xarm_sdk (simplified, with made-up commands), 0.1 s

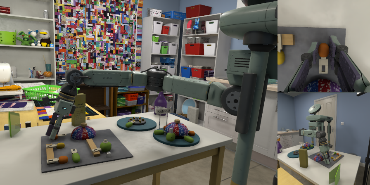R 635 590 30, 3 35 -94, 100 -8 0, 22. Base. Camera -240 722 365, 84 -51 -18, -51 -86 5
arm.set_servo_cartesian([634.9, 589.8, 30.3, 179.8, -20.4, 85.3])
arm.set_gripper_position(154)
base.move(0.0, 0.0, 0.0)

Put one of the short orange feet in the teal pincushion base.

arm.set_servo_cartesian([634.7, 587.6, 43.3, 179.8, -20.5, 85.3])
arm.set_gripper_position(127)
